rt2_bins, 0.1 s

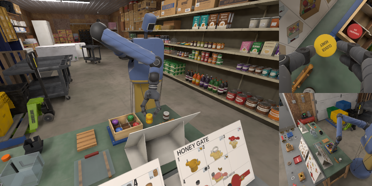R 774 13 950, 32 -10 -94, -48 -88 -7, 44, tips 0 -31 178, 15 31 179, -15 42 178. Base. Camera 1524 -38 1485, -90 -3 -44, -2 100 -2

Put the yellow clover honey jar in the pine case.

0 131 112 130 128 128 131 205 128 128 128 128 128 128 128 128 128 128 128 128
